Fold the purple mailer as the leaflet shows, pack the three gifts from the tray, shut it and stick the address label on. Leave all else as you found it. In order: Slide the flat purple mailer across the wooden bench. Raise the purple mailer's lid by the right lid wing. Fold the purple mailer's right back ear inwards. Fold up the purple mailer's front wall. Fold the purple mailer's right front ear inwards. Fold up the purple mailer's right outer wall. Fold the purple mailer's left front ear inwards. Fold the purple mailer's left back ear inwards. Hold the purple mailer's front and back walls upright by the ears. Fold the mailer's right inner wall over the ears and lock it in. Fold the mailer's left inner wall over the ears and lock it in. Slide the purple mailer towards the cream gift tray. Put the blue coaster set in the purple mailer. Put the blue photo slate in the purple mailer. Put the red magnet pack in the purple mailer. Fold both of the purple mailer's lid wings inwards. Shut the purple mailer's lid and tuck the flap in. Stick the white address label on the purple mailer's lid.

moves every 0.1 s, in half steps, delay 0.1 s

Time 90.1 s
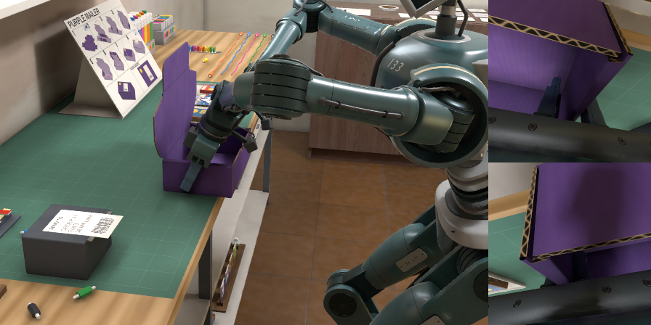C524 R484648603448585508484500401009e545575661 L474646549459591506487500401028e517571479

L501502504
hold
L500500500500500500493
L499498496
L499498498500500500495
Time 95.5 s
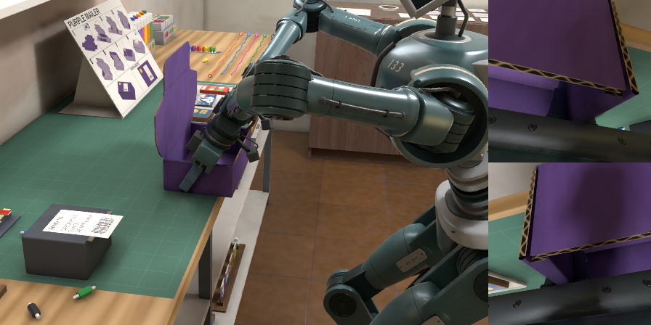C524 R484648603448585509484500401009e545575661 L473647550449586508487501401010e517571479

hold
hold
R482494498 L482494504
R467486501 L466484506499498503500
R456486501 L454484508
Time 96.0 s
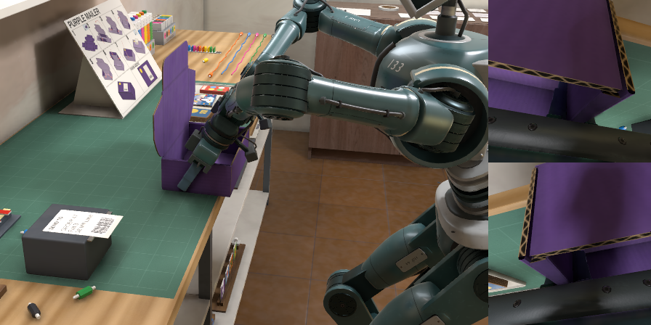C524 R482647604448585509484500401009e545575661 L471647550448585508486501401009e517571479

R454492502 L451492507
R456498501499502498500 L453498506
R462498501 L460498506
R477498500 L474498505499498503500
hold
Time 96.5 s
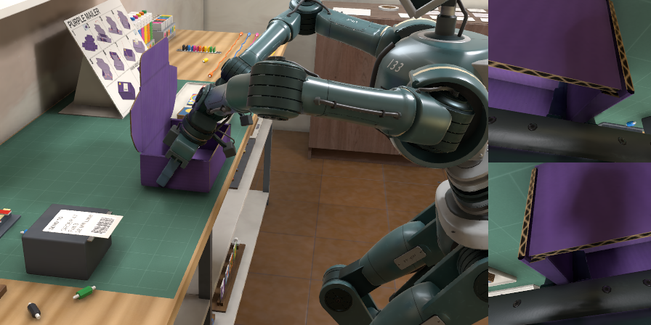C524 R471646605448585509483500401009e543576657 L460645551448585509485501401009e516572482

hold
hold
L499498503 B500498500
B500492500
B500484500
B500476500
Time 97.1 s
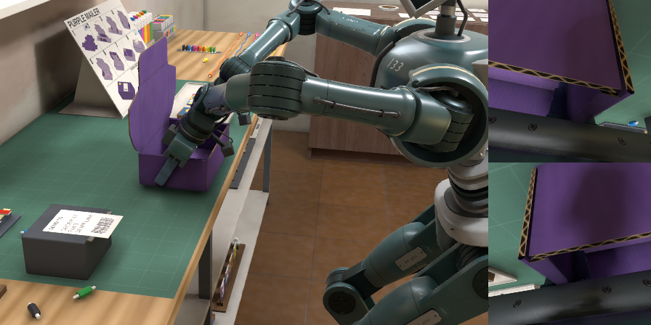C524 R471646606448585509483500401009e542576658 L459645553448585509485501401009e516572483

B500471500
B500469500
B500470500
B500473500
B500479501
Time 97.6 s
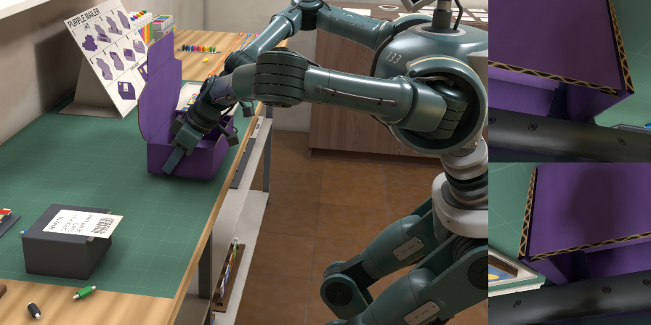C524 R473646620448585509483500401009e545576672 L462645567448585508485501401009e518572498

B500487501
hold
hold
hold
hold
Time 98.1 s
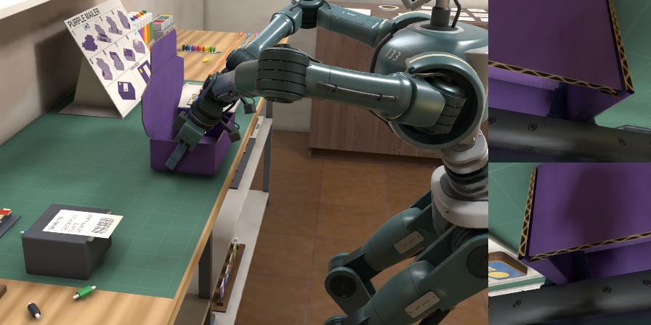C524 R474646626448585509483500401009e546576678 L463645572448585508485501401009e519572504

hold
R501508497 L499508503
R501514496 L501516502
R501512496
R501504496500500500515 L499504503499498503515
R501504497
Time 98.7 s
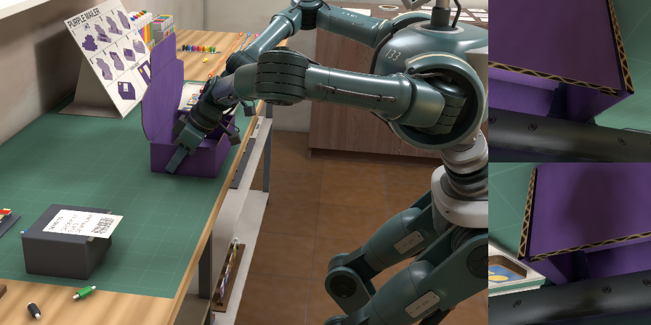C524 R474648626448585509484500401009e545577678 L463647572449585509485501401009e519573504

hold
hold
R500500500499502498514 L500500500500498500514
R506488500498500488500 L509488497498498488500
R510472498496498476500 L519472495496498476500
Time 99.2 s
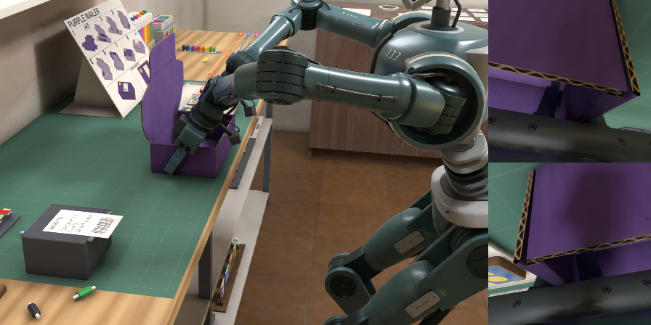C524 R474648625449585508484500401028e545577678 L463647573448585508486500401028e519573504

R514460497495498470500 L525460493495498468500
R516462496495496470500 L526464495495500468500
R512478498497498480500 L516478496497500480500
R504492499 L506492500
hold
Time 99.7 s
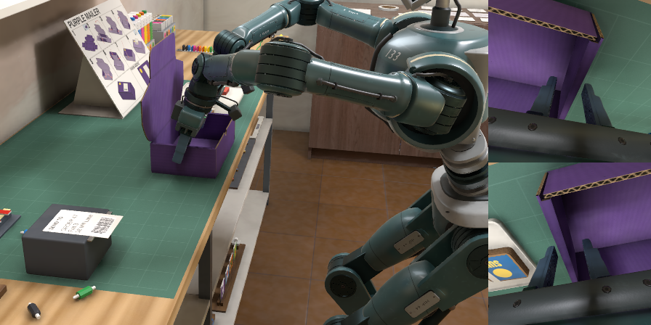C524 R478640625469595504486500401038e545574676 L468639571469595504486500401038e520570505

hold
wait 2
R502500499
R503500501
hold
hold
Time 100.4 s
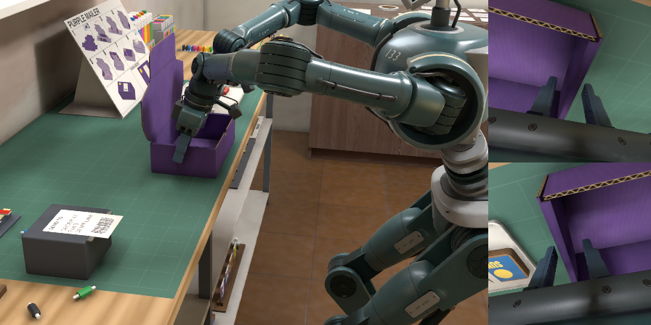C524 R478640625470595504486500401038e545574676 L468639572469595504486500401038e520570505

hold
R525458506493520481500 L516468492
R550420514488544466500 L528438483500496500500
R551424522485570469500 L526422467503482497500
R539462531486590479500e514476510 L514428457503464490500
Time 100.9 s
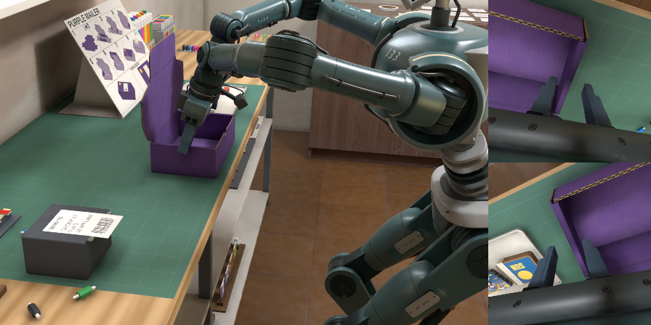C524 R484630627485599504466498406038e546570677 L472631569469595504489500401038e521567502

R528486537488602485500e516482515 L498438448503448486500
R524490538490604489500e518488521 L490446442503438486500
R519492540488604491500e523494528 L485454442505436485500
R513496542485604495500e526496531 L482456445507436483500
R506498545485604499500 L480460456512438481500
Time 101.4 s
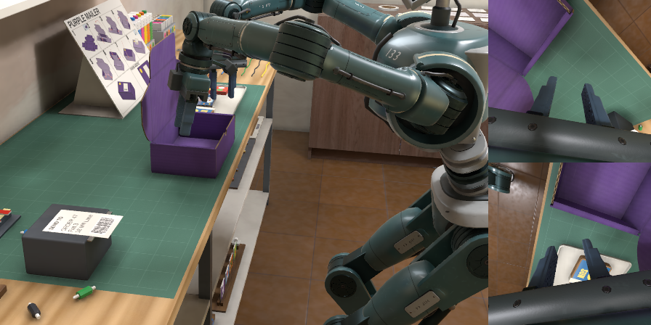C524 R491626636498600499404498471038e551566682 L471616555482598496538503408038e525560497

R501498549485604501500 L478464470518440479497
R496498553486604503500 L474470482525444476500e493504511
R490500555485604505540 L471474496532446476500
R480502552486604507540 L467478508536450476500
R472502551488604509540 L463482515540454475500
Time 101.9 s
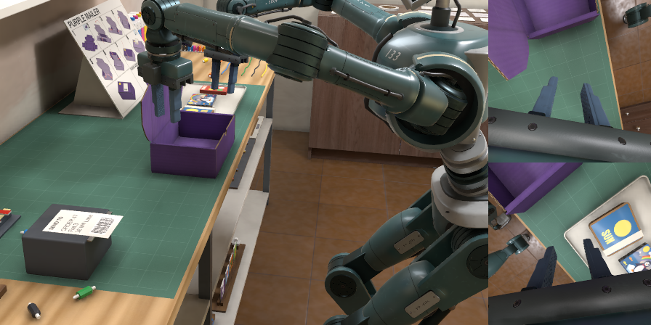C524 R490626648491599491415498553040e560567691 L465608549501599511577506436035e524561499

R459504547493602509540e507490502 L462482518544456475500
R451506546495604510540e493484488 L459482521547456477500
R442506540496604512539 L459480521545456477500
R441506538498598511500 L461482521541460479500
R462504524498562507500 L475488513527474486500
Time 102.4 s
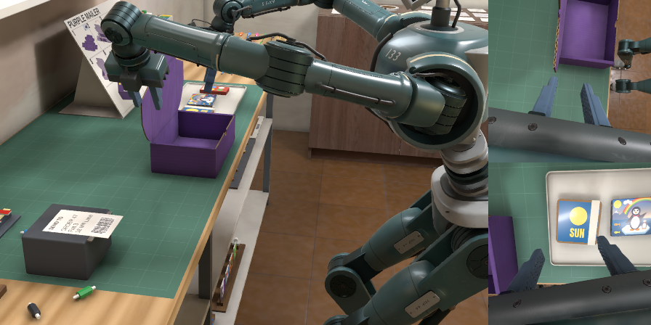C524 R478627661475597501502500600079e560565691 L454602554510583555598502478035e520570505

hold
hold
R500500500500500500500 L500498500
R500500500
hold
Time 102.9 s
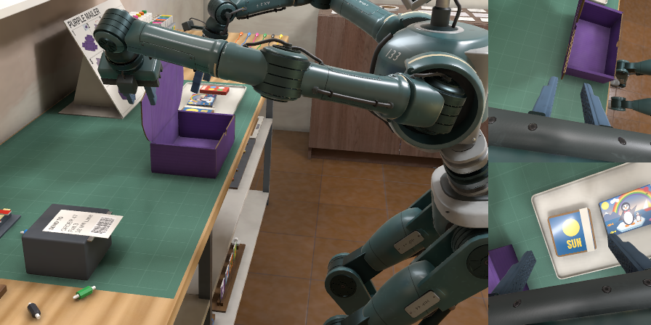C524 R474627663474596505521500598106e558564688 L452601556509578562599499486035e519572506

hold
hold
R491536505500500500494
R486568509
R487580511500502500500
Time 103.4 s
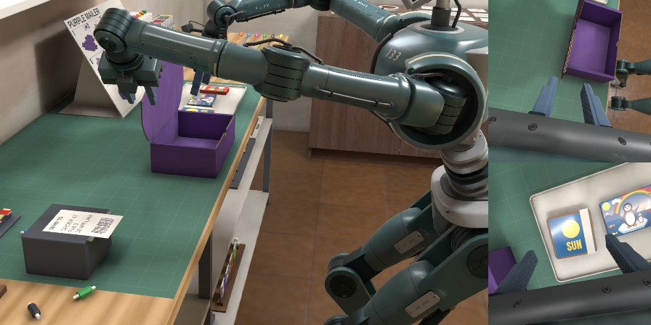C524 R473632664474596505521500598100e557566688 L452601555509578562599499486035e519572506

R490568508
R495560504
R498552501
R500532500
hold
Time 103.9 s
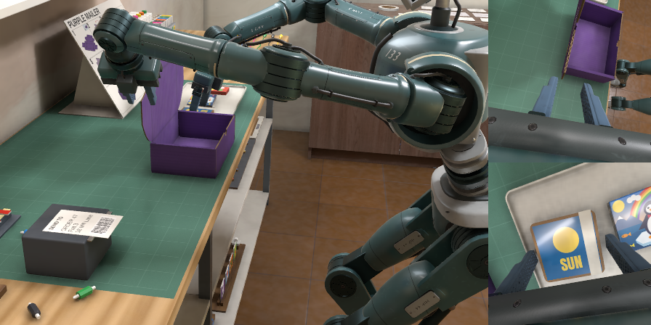C524 R472648665474596505522501598100e553574688 L452601555509578562599499486035e519572506

hold
R500500500502500499485
hold
R500498500500500500500
Re499494498
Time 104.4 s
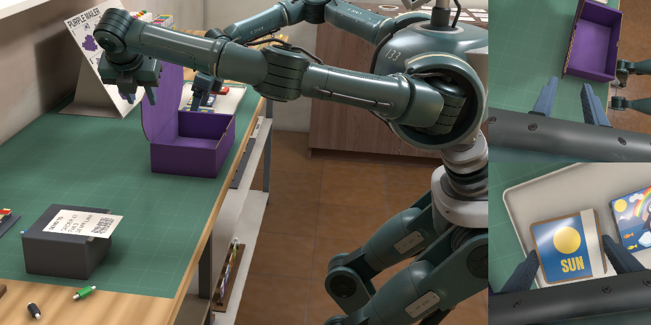C524 R472649665474596506522500598090e553574688 L452601555509578562599499486035e519572506

hold
hold
R500500500
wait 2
R505464496
R510428488
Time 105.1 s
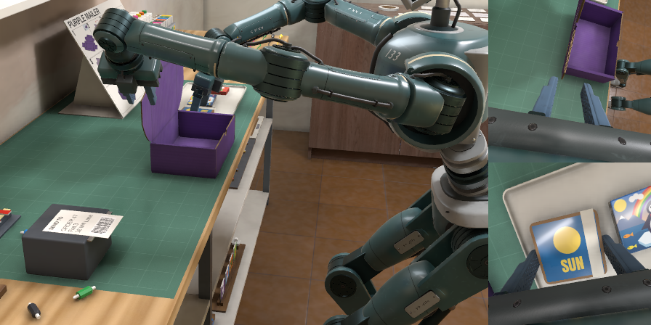C524 R472649665474596506522500598089e553574687 L452601555509578562599499486035e519572506

R525418457500496500500
R539432424500492500500
R548444402500490500500
R548452391499492498500e502454476
R534464381497494499500e482460456
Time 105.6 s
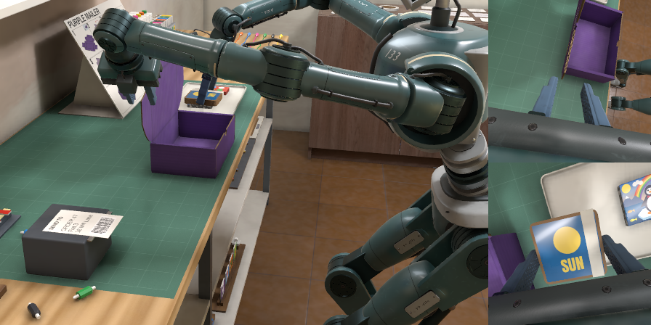C524 R479632652473596505518500598089e557564687 L452601555509578562599499486035e519572506

R514476374500494500500
R496488372500496500500
R485496371
R481500371
R479500371
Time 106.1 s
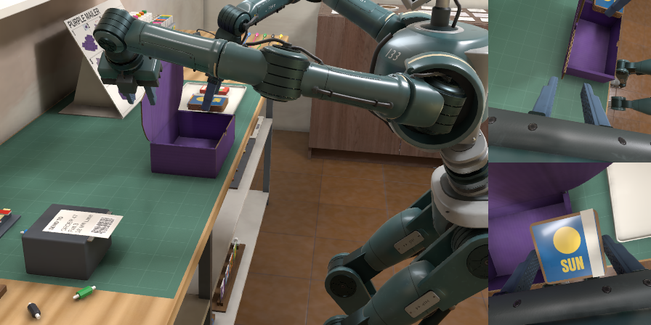C524 R483626623474596504514500599089e548557670 L452601555509578562599499486035e519572506

R479498371
R482498381e471510396
R489500423e486506431
R496500472
hold
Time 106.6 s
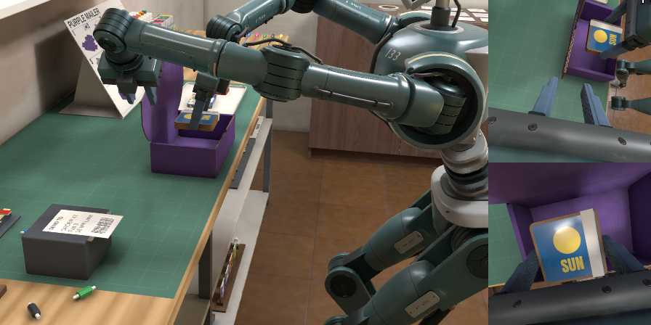C524 R478626589474597504514499599089e539560645 L452601555509578562599499486035e519572506

R499498504498500501500
hold
R501506502
R498538501
R498574501
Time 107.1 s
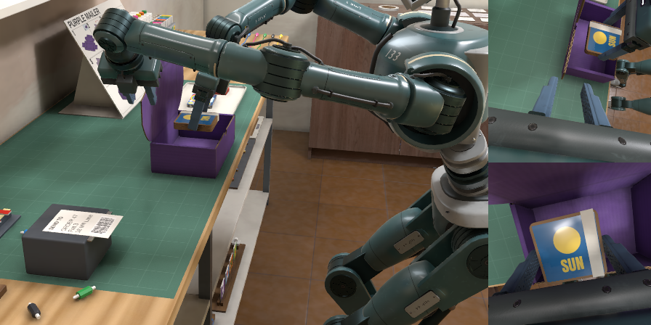C524 R478627589474596503514500599089e539560645 L452601555509578562599499486035e519572506

R498590501
R498582501
R500562500
R500546500500500500511
R500524500
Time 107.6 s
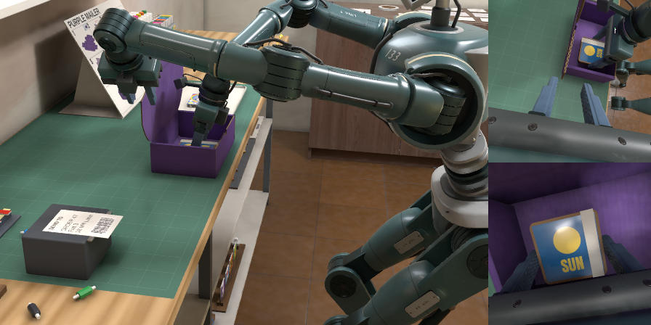C524 R477646589474596503514501599089e535569644 L452601555509578562599499486035e519572506

R500508500
hold
hold
hold
R501446502
R503394509
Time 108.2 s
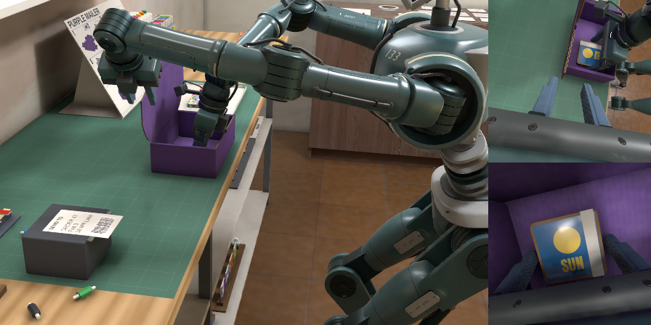C524 R478649590474597503514500599100e535571644 L452601555509578562599499486035e519572506

R508384533
R514414563
R516450596e536460581
R519478618
R520494631
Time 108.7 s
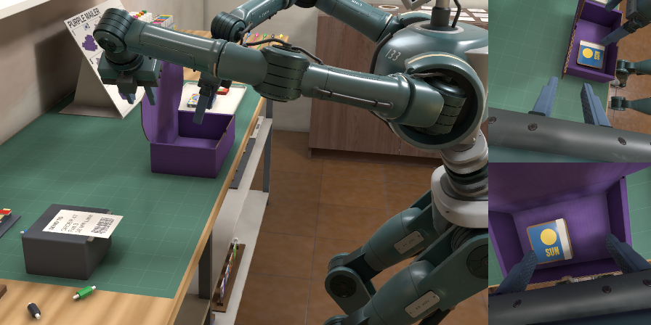C524 R480626605473596503514501599100e542558656 L452601555509578562599499486035e519572506

R520498631502500499509
R519500634
R514500633
R501502633
R491504633e544518558
